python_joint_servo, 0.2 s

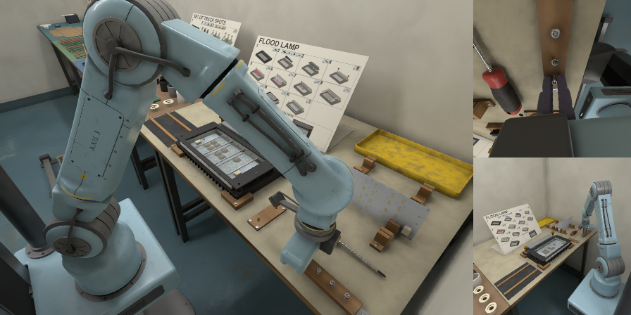R joints 36 25 -13 110 -7 53 11, 378 -332 29, 0 0 -100, -98 -20 0, 8. Torso joints 336. Base. Camera 99 -479 499, 48 63 -61, 78 -63 -3
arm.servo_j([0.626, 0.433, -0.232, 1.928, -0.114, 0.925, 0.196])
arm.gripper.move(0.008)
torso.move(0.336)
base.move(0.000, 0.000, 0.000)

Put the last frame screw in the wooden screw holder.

arm.servo_j([0.626, 0.435, -0.231, 1.928, -0.113, 0.922, 0.197])
arm.gripper.move(0.018)
